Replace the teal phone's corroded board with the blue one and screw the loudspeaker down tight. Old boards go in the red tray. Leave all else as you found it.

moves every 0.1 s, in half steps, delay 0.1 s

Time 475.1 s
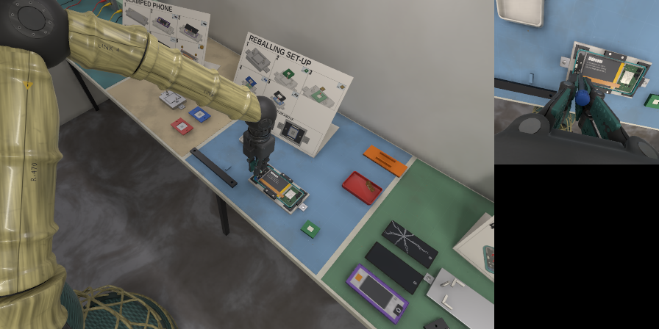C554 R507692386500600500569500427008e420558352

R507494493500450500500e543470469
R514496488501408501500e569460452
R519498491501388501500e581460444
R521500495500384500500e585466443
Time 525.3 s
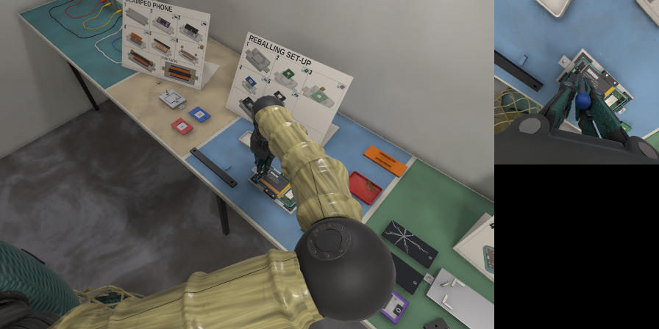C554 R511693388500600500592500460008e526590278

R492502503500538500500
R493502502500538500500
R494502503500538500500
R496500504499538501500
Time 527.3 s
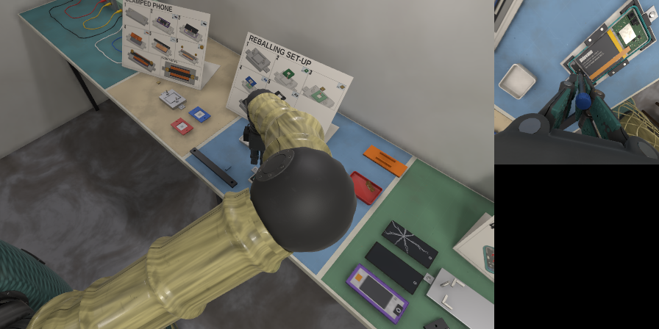C554 R508693395500600500473500404008e513573292

R502502507500536500500
R503500506500538500500
R503502506500538500500
R503502506500536500500
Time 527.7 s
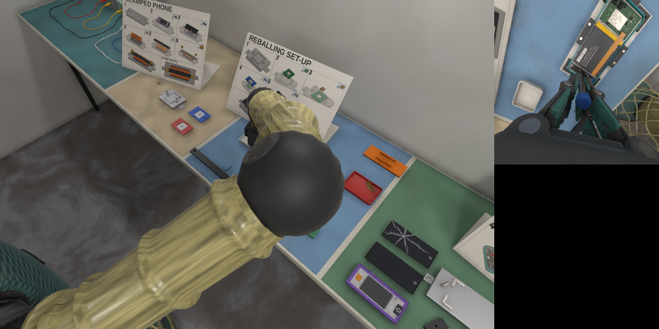C554 R509693396500600500447500415008e510570295

R503502506500536500500
R503502506500538500500
R506502505500538500500
R506500505500536500500
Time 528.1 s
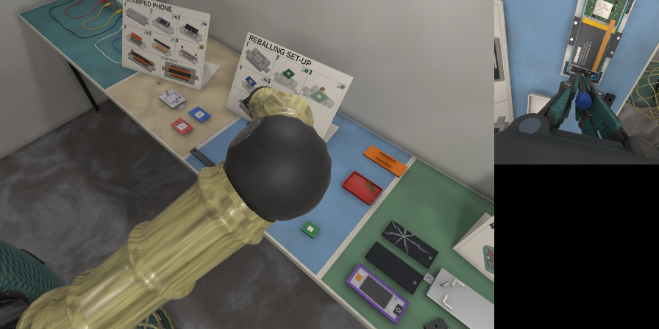C554 R510693397500600500425500433008e506567298

R504502504500536500500
R504502504500538500500
R506502503500538500500
R506500503500536500500
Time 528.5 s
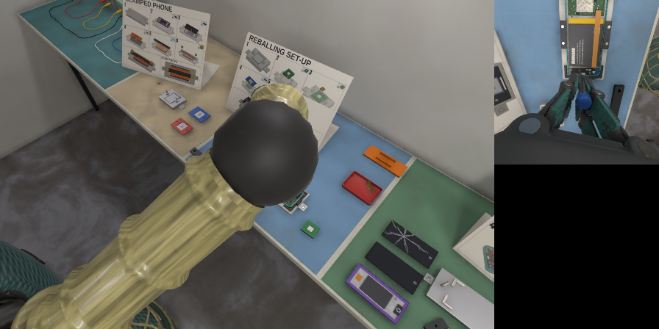C554 R511693398499600500410500457008e502565301

R506502503500536500500
R506502503499538499500
R507502501499538499500
R506502500500536500500
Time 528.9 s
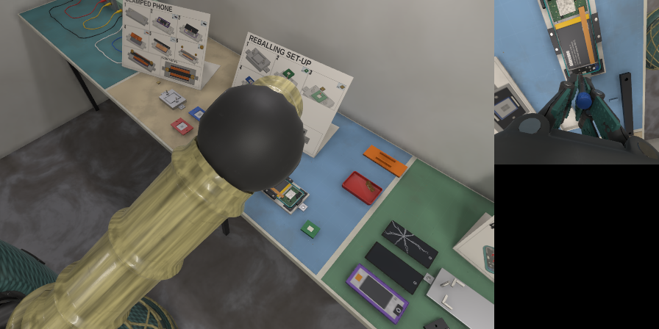C554 R513693399500600500401500484008e498562305

R506502500501536499500
R506502500501538499500
R506502500500538500500
R506502500500536500500
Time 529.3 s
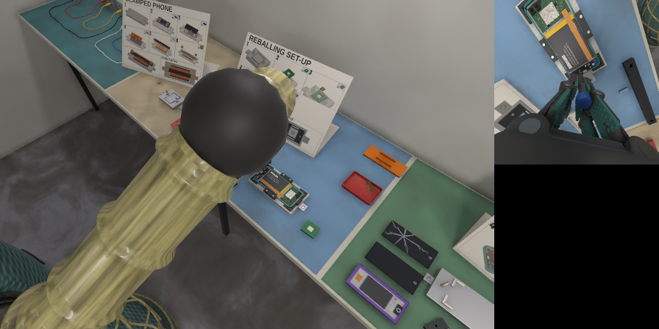C554 R514693399500600500401500512008e494560308

R507502498500536500500
R507502498500538500500
R504502498500530500500
hold
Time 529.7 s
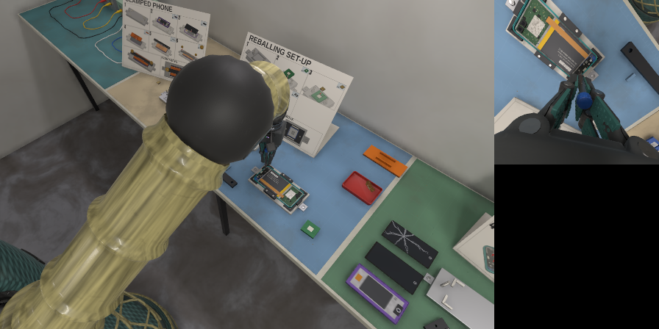C554 R516693398499600500408499539008e491558310

hold
R500502500499502499500
R503502497499516499500
R506502497501530499500
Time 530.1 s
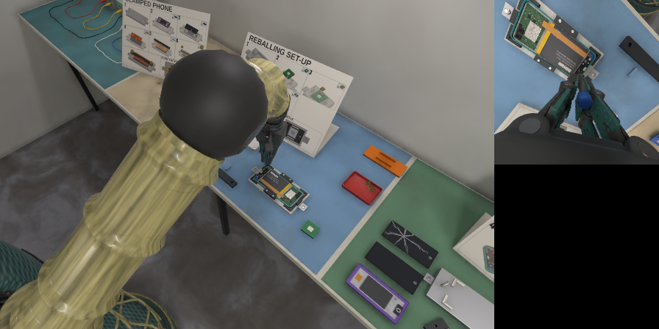C554 R516693398499600500410500544008e489557311

R506502497501536499500
R504502496500538500500
R504502496500538500500
R504502496500538500500
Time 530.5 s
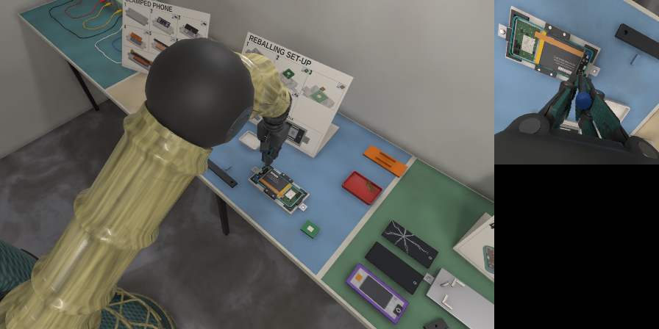C554 R517693397499600500426499567008e485555314

R505502494500538500500
R503502494499538499500
R503502494499538499500
R503502494500538500500
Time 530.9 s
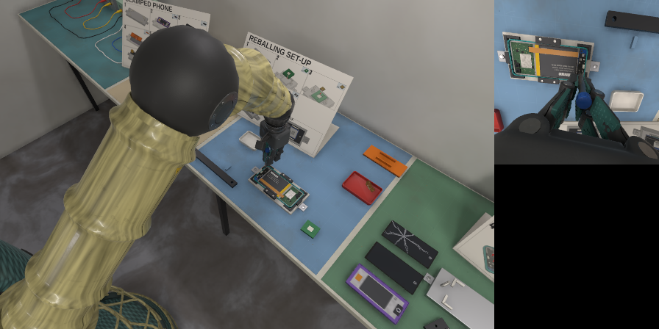C554 R518693396499600500448500585008e480553317

R504502493500538500500
R502502491499538499500
R501502493500538497500
R500502494500538497500
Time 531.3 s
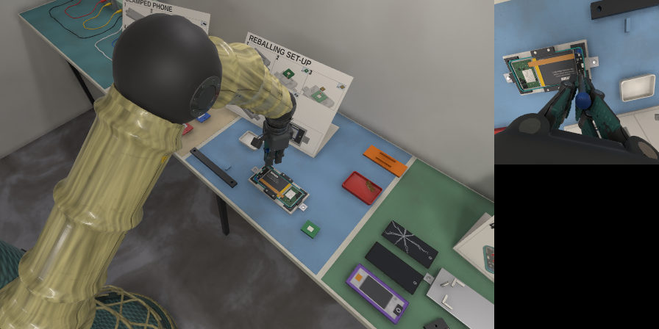C554 R519693395499600500475500597008e475552320

R500502492500538500500
R500502492500538500500
R500502492500538500500
R497502494499538499500
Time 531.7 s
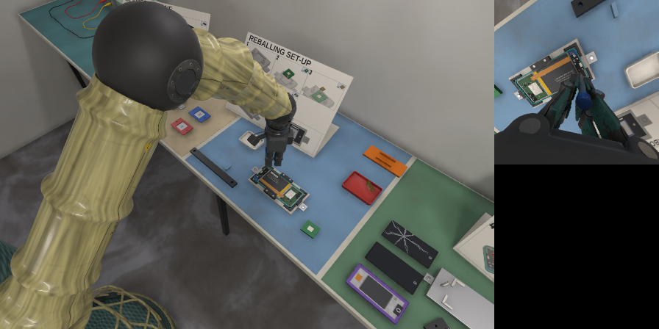C554 R519693393500600501504499600008e470551323

R497500494499538499500
R498502493500538500500
R497502492500538500500
R497502492500538500500
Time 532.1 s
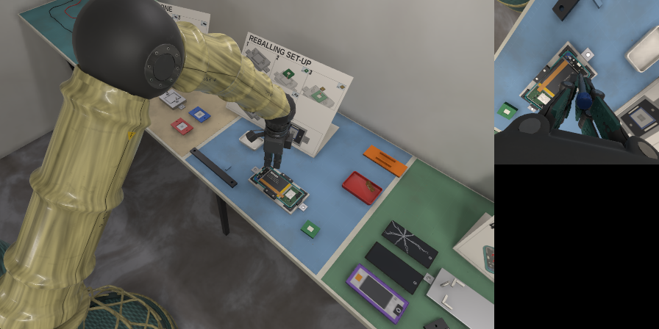C554 R519693392500600501529499596008e466550326

R495502493499540499500
R495502493499540499500
R494502495499538499500
R496502496500538500500
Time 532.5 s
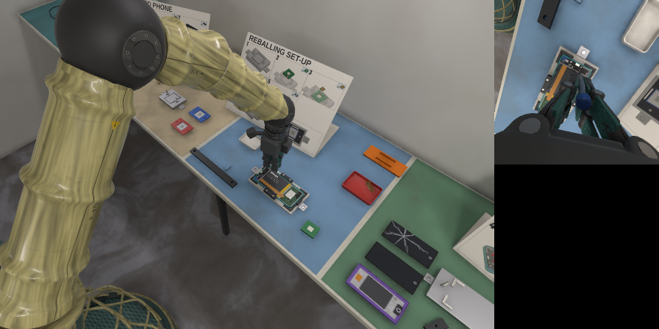C554 R518693390500600501559499581008e458550330

R494502495500538500500
R494502495500538500500
R494502495499538499500
R493502496497538500500
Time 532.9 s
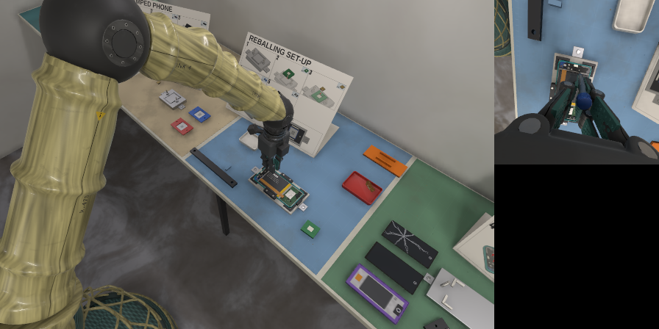C554 R517693389500600501580499560008e453550334

R493502496499538501500
R493502496500538500500
R493502496499538499500
R493502499499538499500
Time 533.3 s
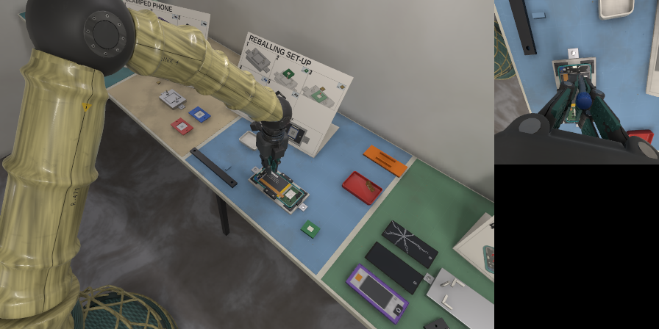C554 R516693388500600501594500535008e447551338

R493502499500538500500
R493502499500538500500
R493502499499538499500
R492502500499538499500
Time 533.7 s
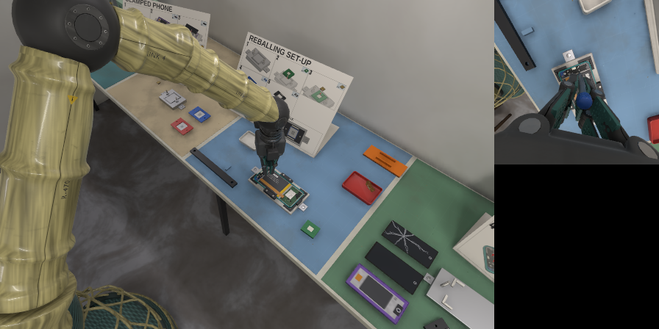C554 R514693388500600501600500507008e440552342

R492502500499538499500
R492502500499538501500
R492502500499538501500
R493502502500538500500
